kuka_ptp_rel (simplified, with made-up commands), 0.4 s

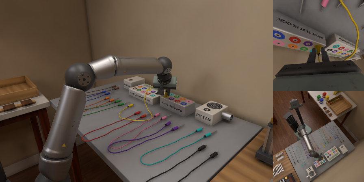R joints 4 20 -20 80 36 58 -54, 658 -120 84, 55 20 -81, -34 94 0, 18. Torso joints 267. Base. Camera -184 -533 469, 76 54 -37, 57 -82 -3

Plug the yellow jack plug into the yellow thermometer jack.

PTP_REL {A1 0.38, A2 -5.49, A3 -0.48, A4 -0.66, A5 -3.60, A6 4.24, A7 -1.77}
GRIP(21.5)
